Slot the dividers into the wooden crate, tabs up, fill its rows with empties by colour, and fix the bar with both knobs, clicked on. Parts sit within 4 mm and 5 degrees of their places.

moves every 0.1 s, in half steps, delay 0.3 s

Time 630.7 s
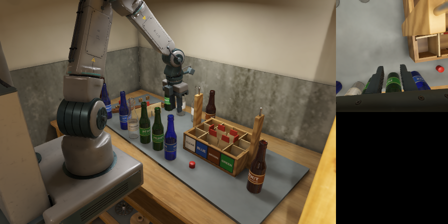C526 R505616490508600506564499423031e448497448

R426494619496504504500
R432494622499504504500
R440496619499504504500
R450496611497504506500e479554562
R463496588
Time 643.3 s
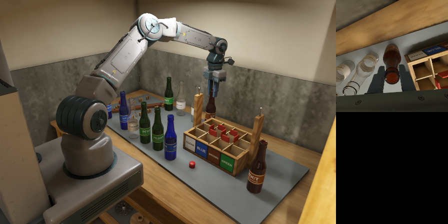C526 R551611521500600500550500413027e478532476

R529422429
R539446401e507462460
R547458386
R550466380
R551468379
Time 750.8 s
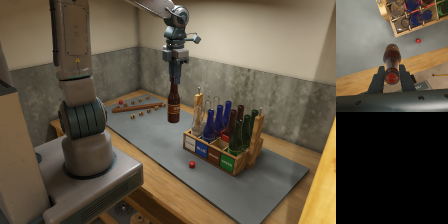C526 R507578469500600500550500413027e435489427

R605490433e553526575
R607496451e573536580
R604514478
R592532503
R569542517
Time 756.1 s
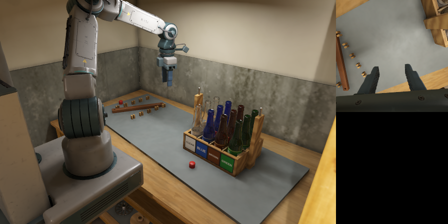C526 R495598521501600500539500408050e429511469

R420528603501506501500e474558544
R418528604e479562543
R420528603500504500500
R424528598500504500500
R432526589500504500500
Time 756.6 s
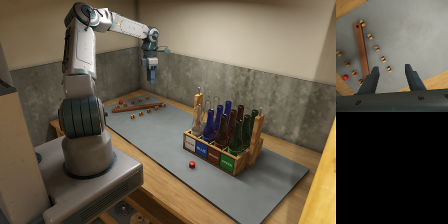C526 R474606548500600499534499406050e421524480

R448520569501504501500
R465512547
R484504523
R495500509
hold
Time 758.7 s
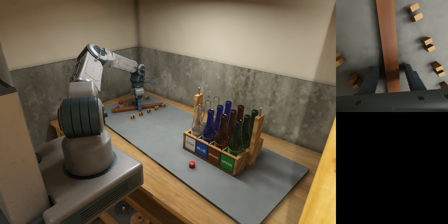C526 R455654572500600500531500405050e421563498

R501500499500500500460
R501500499500500500460
R500498500500500500460
R500500500500500500490
R500500500500500500490
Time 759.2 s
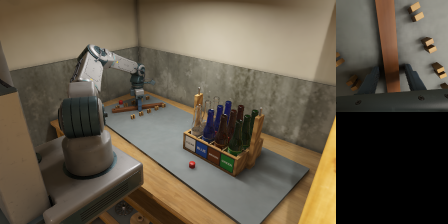C526 R455655572500600500531500405027e421563498

R500500500500500500490
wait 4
R500474500
R501446496
R512418484500504500500
R528408469500508500500
R551410447500516500500e493426475
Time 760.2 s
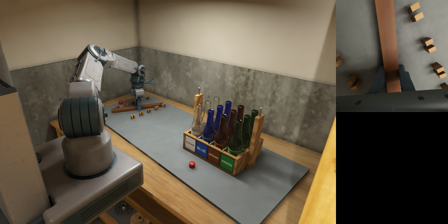C526 R455654572500600499531500405025e421563498

R569420428500522500500
R577426416500526500500
R581426414499526499500
R581428414499526499500e516436468
R583428416499526499500e517444470
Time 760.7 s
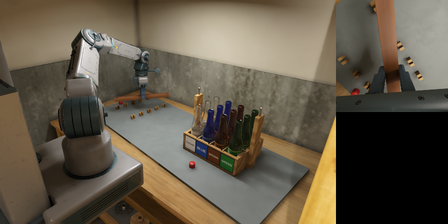C526 R464633562500600500522500402025e419545492

R581428414500526500500e520446469
R581426414500526500500e526448469
R580428416500524500500e528452469
R580428416499524499500e530456470
R581428414499526499500e533460470
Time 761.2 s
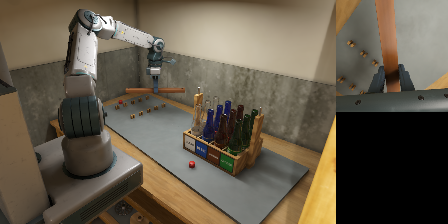C526 R485614540500600500499500400025e423528484

R581426414500526500500e536464473
R580428416500526500500
R580432416500526500500
R582452413499526499500
R588472407499526499500e552492491
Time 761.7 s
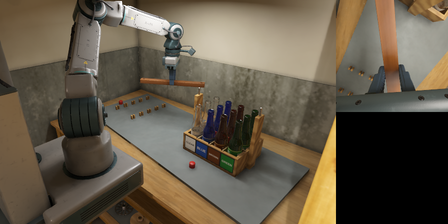C526 R507594517500600501474501403025e433515474

R592488405500528500500e558502496
R593492404500530500500e566504496
R593494401500530500500e571506494
R593496401500530500500e575510492
R589502405499528499500e575514492
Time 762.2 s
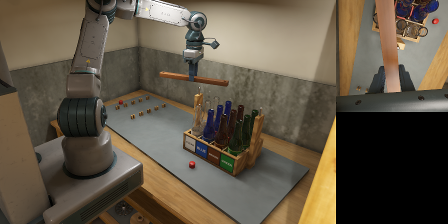C526 R529585494501600500452501412025e447513471

R581506414499526499500e572516493
R562510435499520499500e556514495
R540512456501514499500e539512495
R519508479
hold
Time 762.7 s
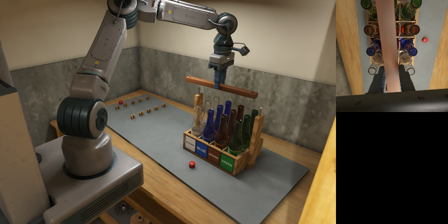C526 R550585472501600500433500425025e462516469

R500498500
hold
R500502500
R500514500499500501500
R501530501
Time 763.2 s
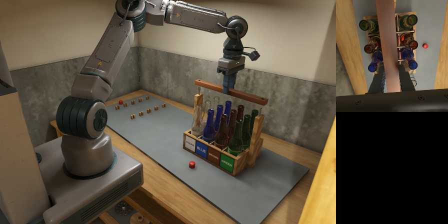C526 R555587466501600500429501430025e467517469

R503542500
R501546499
R499542499
R500530500
R500516500
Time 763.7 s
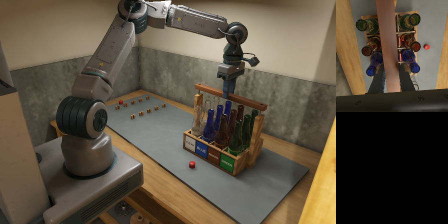C526 R556593466500600500429500430025e469519470

hold
hold
R500500500
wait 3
R500500500500500500517
hold
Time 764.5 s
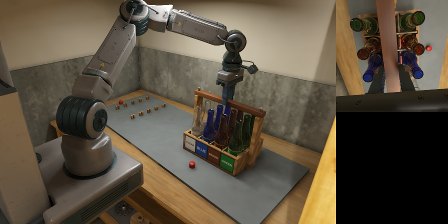C526 R556598466501600499429500430025e470521471

hold
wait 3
R500474500
R496448496
R479426484
R459424468500500500503
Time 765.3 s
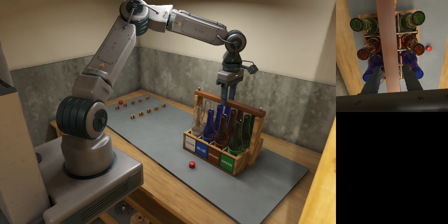C526 R556598466501600499429500430042e470521471

R437450450e439450472
R421492438e432456473
R418542436e441468479
R422578440500500503500e457478485
R427596441e473488491
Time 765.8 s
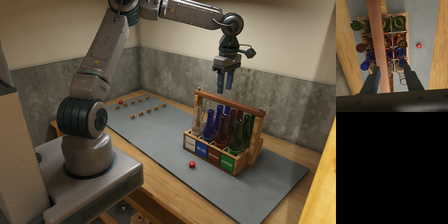C526 R548583460501600500429500430045e461511465

R431600445e483492495
R441608454e503502503
R457616467e527514512
R477620481500502500500e551528522
R491614492e559538527
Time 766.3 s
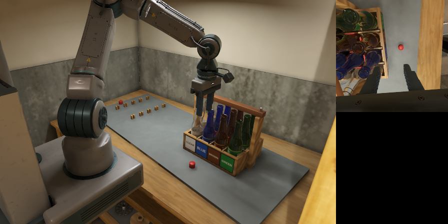C526 R527604444500600500429500430045e451506461

R499590499
R500562500
R500528500
R500510500
hold
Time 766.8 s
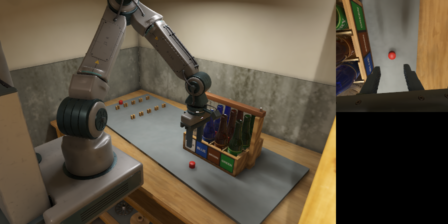C526 R523629440500600500429500430045e462513466

hold
R499522501
R496546502
R497572500
R500582500e553546519
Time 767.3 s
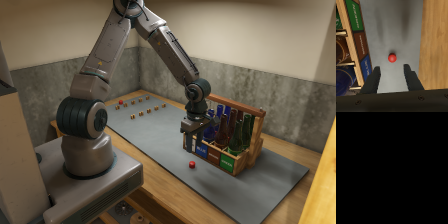C526 R523633440500600500429500430045e465514467

R500574500e548546519
R499556501
R500532500
R500516500
hold
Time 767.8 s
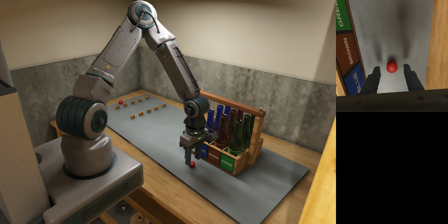C526 R522651440499600500429499430045e477525471

hold
hold
R500500500500500500460
R500500500500500500460
R500500500500500500460
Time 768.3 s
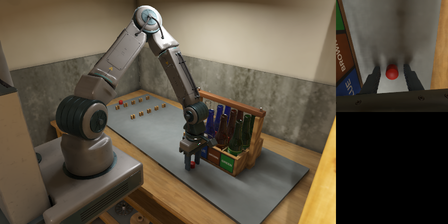C526 R522654440500600500429500430045e478526471

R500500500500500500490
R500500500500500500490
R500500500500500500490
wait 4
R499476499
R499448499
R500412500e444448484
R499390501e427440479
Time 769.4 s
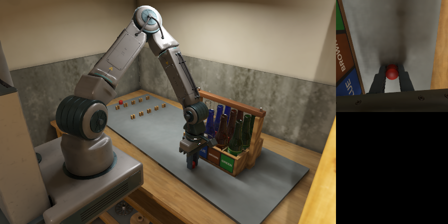C526 R522654440500600500429500430023e478526471

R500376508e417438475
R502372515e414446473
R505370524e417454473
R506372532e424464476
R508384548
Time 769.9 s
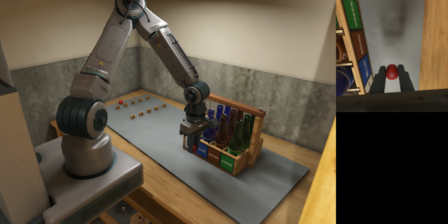C526 R522629441500600500429500430023e459510465

R511400565
R517414586
R520424602
R522430609e490522529
R522436612500498500500
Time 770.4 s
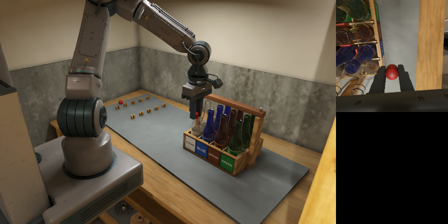C526 R524600453500600500428500430023e444505462

R520460608
R519488601
R516508580500500500500
R512512557
R507506528
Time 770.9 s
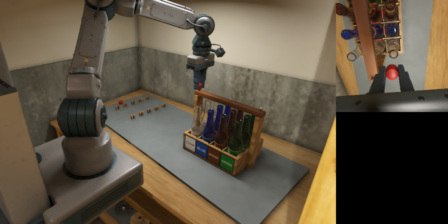C526 R529585480500600499429500430023e444511469

hold
R500500500
hold
hold
hold
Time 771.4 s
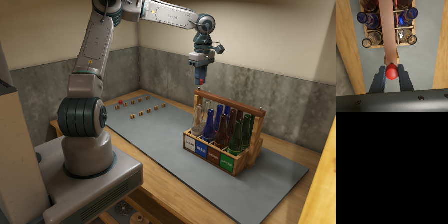C526 R532587490500600499429500430023e447515473

R499514501
R499528501e498512511
R499534501e499514513
R500526500e500510508
R501516499e502504504
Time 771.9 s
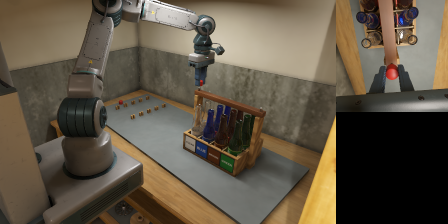C526 R531589490500600500429500430023e446515473

R501506499e500502503
hold
hold
R500506500
R500512500
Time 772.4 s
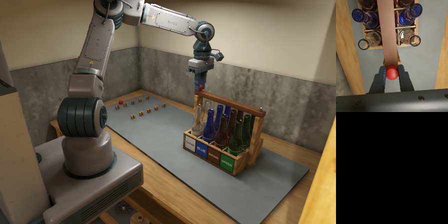C526 R531593490500600500429500430023e447517475

R500518500
R500524500500500500500
R500530500
R501534499
hold
hold
